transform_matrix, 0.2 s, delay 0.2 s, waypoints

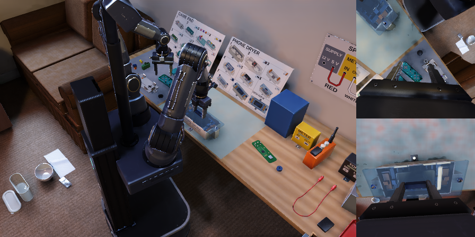R 367 16 863, -1 0 -100, 20 -98 0, 55. L 302 291 962, 0 0 -100, -84 55 0, 67. Base. Camera -296 -962 2010, 34 62 -71, 88 -48 0
right matrix: 0.979 0.204 -0.006 0.367 0.204 -0.979 0.003 0.016 -0.006 -0.004 -1.000 0.863; gripper: 0.055
left matrix: -0.550 -0.835 0.001 0.302 -0.835 0.550 0.000 0.291 0.000 -0.001 -1.000 0.962; gripper: 0.067
base: 0.000 0.000 0.000

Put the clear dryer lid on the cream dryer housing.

right matrix: 0.980 0.200 0.001 0.368 0.200 -0.980 -0.006 0.016 0.000 0.006 -1.000 0.856; gripper: 0.065
left matrix: -0.550 -0.835 0.001 0.302 -0.835 0.550 0.000 0.290 0.000 -0.001 -1.000 0.962
base: 0.000 0.000 -0.001
